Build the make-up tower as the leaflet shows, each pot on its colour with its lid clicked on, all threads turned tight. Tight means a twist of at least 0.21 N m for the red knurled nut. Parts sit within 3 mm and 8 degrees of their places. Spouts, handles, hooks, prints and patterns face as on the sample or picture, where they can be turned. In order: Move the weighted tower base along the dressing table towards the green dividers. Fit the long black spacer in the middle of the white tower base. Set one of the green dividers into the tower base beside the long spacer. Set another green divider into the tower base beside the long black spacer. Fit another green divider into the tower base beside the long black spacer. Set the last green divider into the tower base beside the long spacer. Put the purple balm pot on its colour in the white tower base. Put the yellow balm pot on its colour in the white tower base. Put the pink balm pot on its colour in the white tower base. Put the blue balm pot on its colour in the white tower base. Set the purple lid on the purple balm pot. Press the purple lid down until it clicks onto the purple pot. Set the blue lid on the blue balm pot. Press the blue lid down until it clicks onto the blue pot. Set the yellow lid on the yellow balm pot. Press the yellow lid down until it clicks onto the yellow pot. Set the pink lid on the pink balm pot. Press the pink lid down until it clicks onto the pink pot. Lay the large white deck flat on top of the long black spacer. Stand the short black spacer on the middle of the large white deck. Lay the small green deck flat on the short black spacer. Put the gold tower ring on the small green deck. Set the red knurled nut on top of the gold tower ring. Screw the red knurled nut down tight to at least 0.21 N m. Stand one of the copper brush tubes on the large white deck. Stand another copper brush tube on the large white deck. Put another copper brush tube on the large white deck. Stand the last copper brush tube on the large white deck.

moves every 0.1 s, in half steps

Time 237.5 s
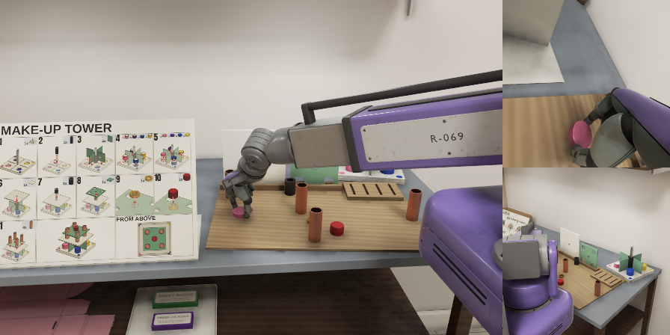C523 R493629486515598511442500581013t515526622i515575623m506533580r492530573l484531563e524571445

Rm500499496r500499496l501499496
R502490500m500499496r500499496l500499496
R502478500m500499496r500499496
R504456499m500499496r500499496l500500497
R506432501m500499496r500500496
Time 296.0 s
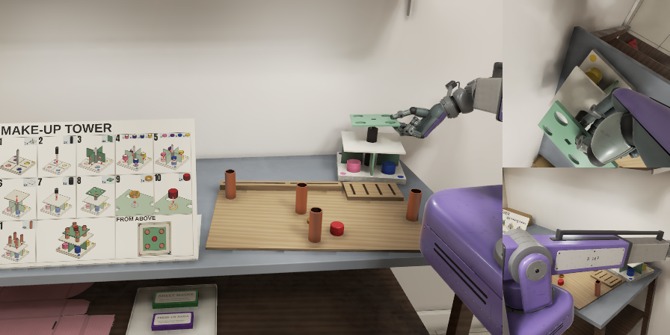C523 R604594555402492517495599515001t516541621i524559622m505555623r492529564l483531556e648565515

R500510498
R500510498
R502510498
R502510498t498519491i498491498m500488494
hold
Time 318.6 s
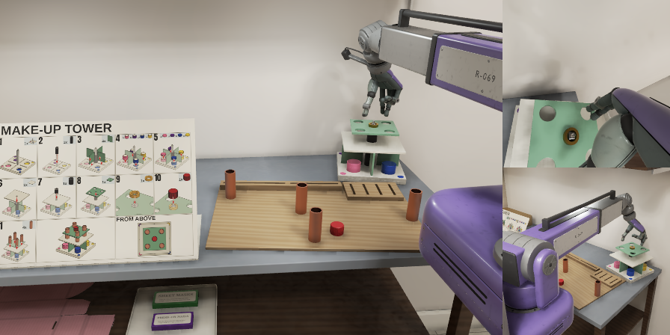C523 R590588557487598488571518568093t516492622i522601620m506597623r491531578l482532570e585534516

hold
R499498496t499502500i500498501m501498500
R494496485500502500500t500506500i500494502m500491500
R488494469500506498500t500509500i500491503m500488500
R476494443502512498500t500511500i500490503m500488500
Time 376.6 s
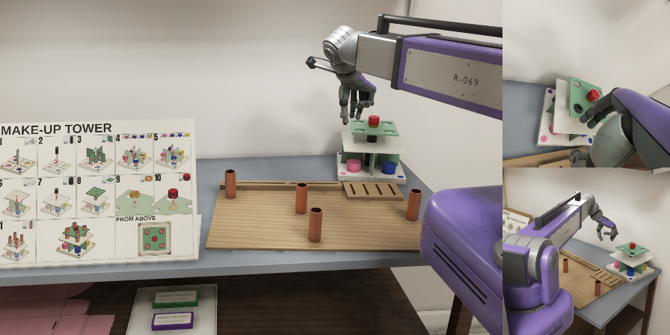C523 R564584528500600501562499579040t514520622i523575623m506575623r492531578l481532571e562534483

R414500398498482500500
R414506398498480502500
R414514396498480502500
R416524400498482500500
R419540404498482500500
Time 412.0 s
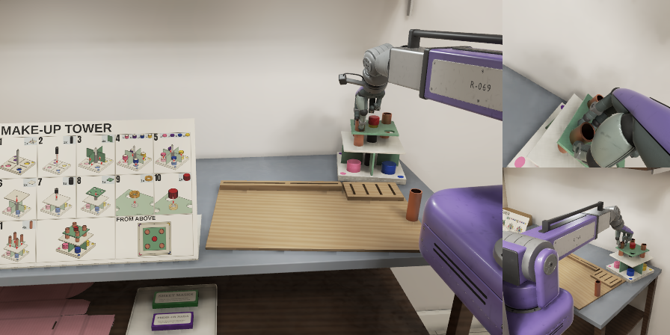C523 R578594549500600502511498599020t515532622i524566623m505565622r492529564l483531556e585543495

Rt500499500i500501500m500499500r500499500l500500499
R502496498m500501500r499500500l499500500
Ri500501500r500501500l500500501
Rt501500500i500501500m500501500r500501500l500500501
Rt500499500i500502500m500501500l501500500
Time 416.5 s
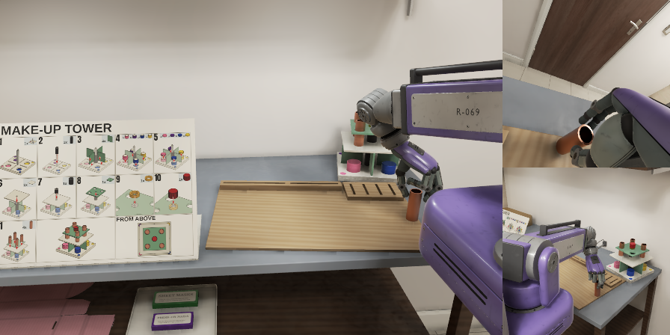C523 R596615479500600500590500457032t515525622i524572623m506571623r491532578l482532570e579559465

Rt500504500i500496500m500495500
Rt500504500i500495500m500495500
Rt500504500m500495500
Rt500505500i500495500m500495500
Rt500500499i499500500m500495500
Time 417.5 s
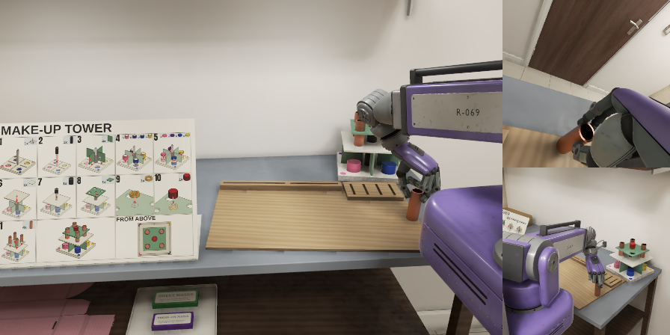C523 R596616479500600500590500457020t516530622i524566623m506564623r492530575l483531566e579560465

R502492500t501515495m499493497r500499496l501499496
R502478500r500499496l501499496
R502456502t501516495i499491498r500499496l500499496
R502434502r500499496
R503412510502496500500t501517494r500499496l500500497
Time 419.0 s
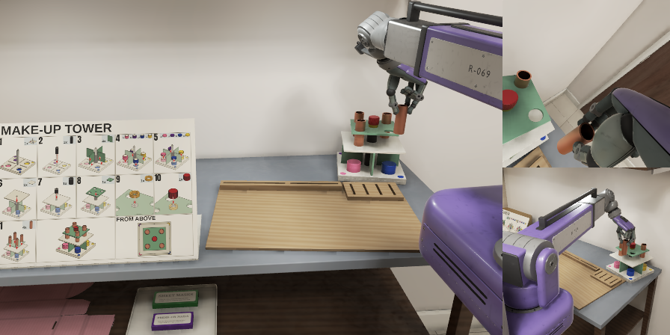C523 R598577526500600499596501529020t515531622i524566623m505564623r492528564l483531556e580528491

R505510614504446499500
R503514586504458499500
R501516556502472502500
R504514528502486502500
R504506512
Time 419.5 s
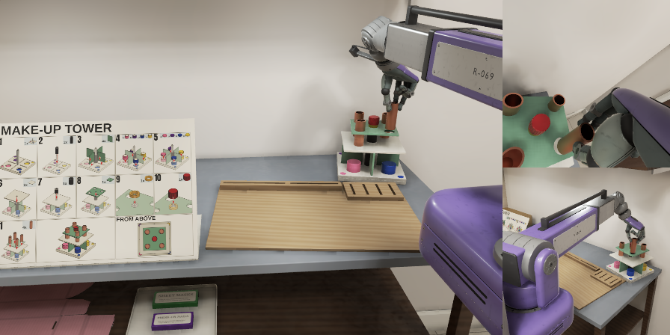C523 R599581546500600499582501557020t515531622i524566623m505564623r492528564l483531556e584531502

hold
hold
hold
R499500496504500497500
R497500494508500497500
R497502494508500497500
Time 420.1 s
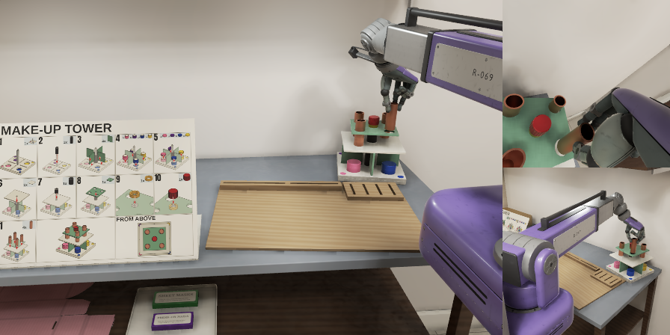C523 R598581546501600502582498557020t515531622i524566623m505564623r492528564l483531556e583532501

R499506496
R502510498502500498500
R502510498
R502510498
R502506500
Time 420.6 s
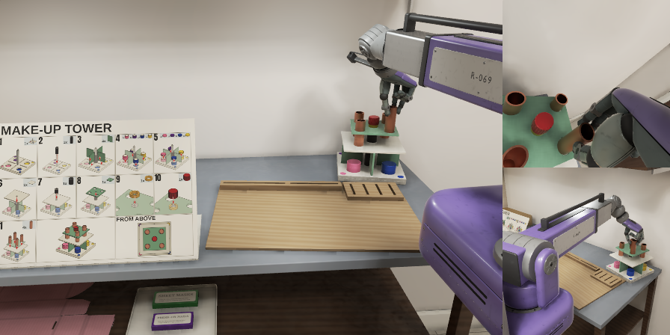C523 R598583545503600504582495557020t515531622i524566623m505564623r492528564l483531556e582535500

R502502500
hold
hold
R502508498
R502520498
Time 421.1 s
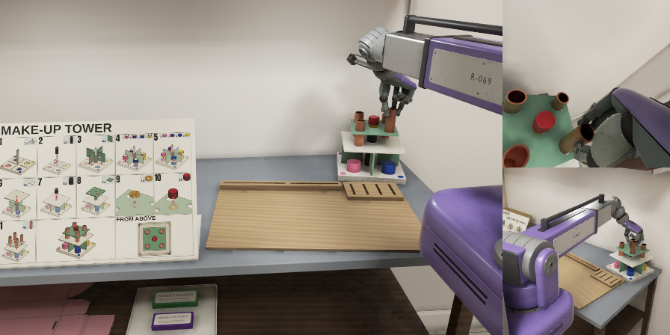C523 R598585546503600504582496557020t515531622i524566623m505564623r492528564l483531556e582536500

R502536498
R502542498
R502534500
R502522500
R502510498
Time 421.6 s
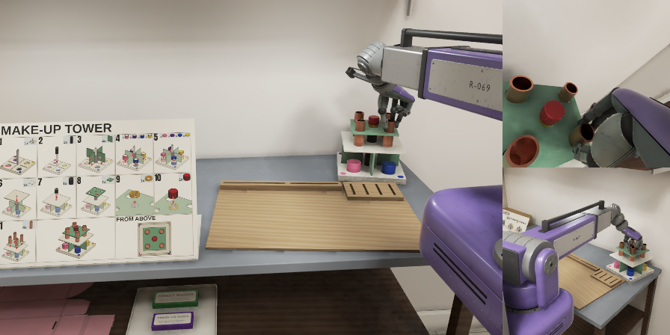C523 R598594546503600504582495557020t515531622i524566623m505564623r492528564l483531556e582543500

hold
R502498498
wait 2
Rt500509497i499494499m500495498r500500499
Rt499500500i500499500m500499500r500500499
R502496498t500499500i500501500m500501500r499500500
Rr499500500
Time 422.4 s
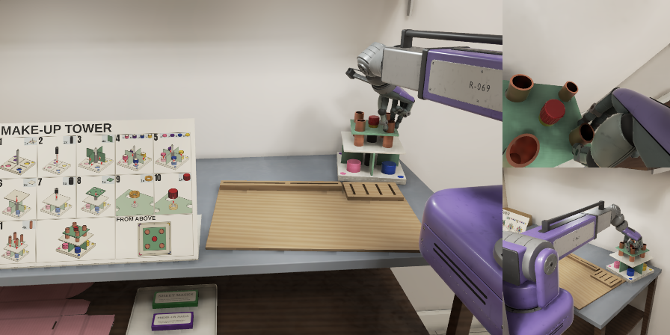C523 R598594546503600504582496557023t514528622i524567623m505565623r492528564l483531556e583544500

Rt500500499i500501500m500501500r500500499
R502498500i500501500m500501500r501500500
Rt500496500i500505500m500505500
Rt501493500i500507500m500507500r500501505l500499505
Ri500505500m501506500r499501506l500500509
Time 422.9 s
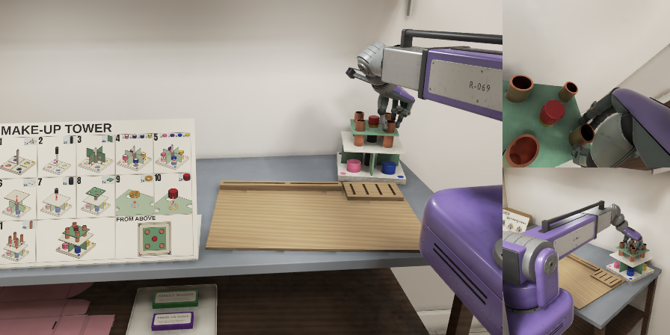C523 R598594546503600504582496557031t515525622i524571623m505570623r493529566l483531557e583543500

Rt500496500l499500506
R502492498r499502506l499501509
R502478498r499502505l500501506
R502464498l500501506
R502454498r500501503
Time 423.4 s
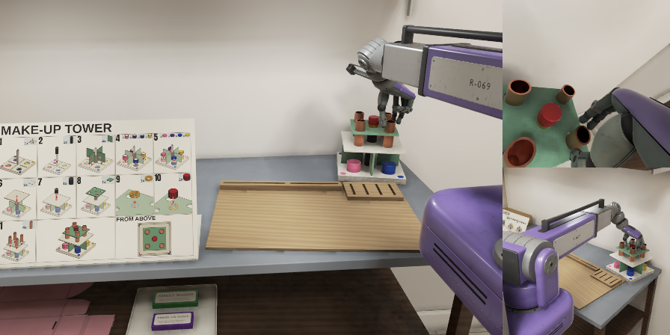C523 R598590545502600504582496557037t515521622i524574623m506573623r491531576l482531568e583540500

R506456501499500504500r500500502l500501502
R515470504495502511500l500501502
R532484512487502522500
R553492519477504537500
R574496529469506553500
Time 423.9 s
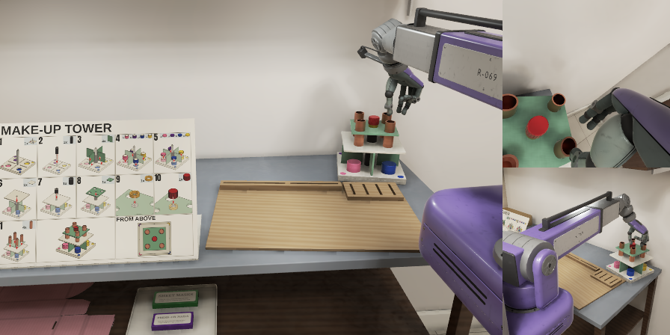C523 R603584547488599495582513556038t515521622i524574623m506573623r491531578l481532570e593531506

R585500531463506559500
R587502533462506563500
R587508533462506563500
R585516533462506561500
R579526530461504558500
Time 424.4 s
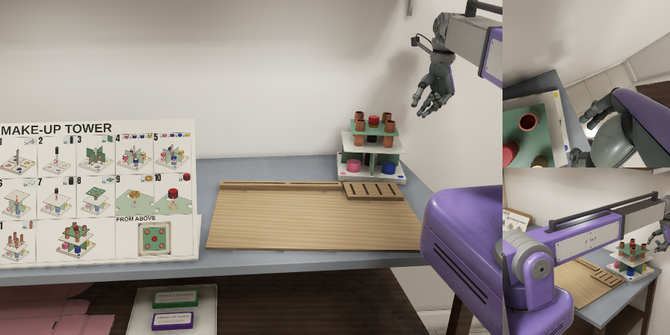C523 R622585555439572468562569537037t515521622i524574623m506573623r491531578l481532570e635530532

R564534524468504547500
R540538515480502529500
R519530504492500513500
R504516499
hold
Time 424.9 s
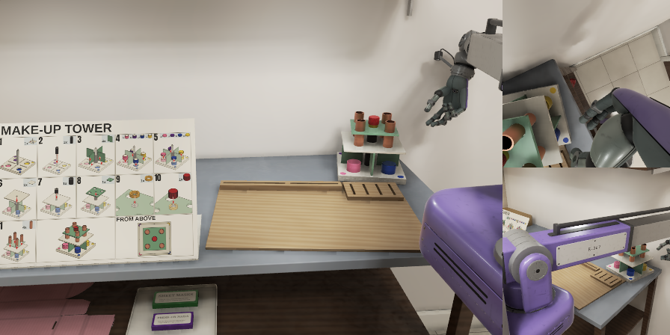C523 R631592558423550459543587524037t515521622i524574623m506573623r491531578l481532570e654542544

hold
hold
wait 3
R499496496
hold
hold
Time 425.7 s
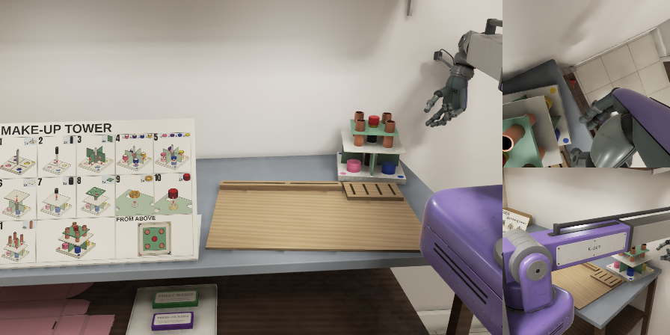C523 R631592558424550459544587524037t515521622i524574623m506573623r491531578l481532570e653542544

hold
hold
hold
hold
hold
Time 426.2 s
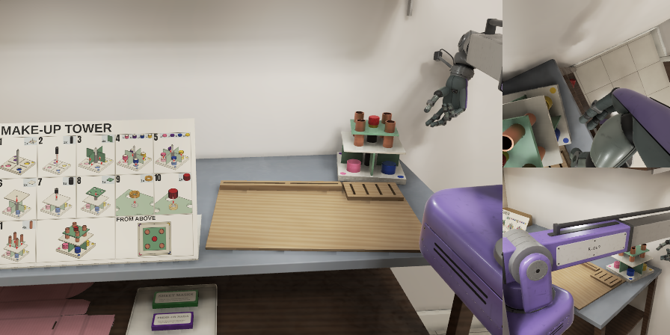C523 R631592558424550459544587524037t515521622i524574623m506573623r491531578l481532570e653542544

hold
hold
hold
hold
hold
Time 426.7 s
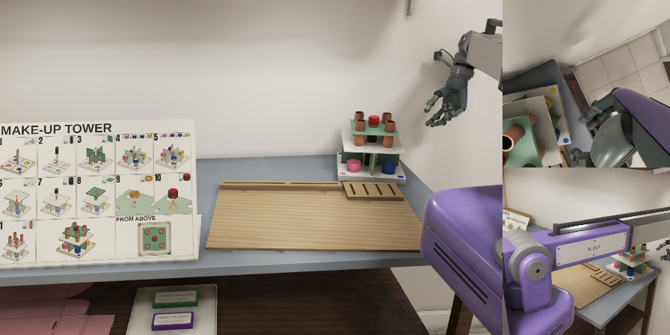C523 R631592558424550459544587524037t515521622i524574623m506573623r491531578l481532570e653542544

done
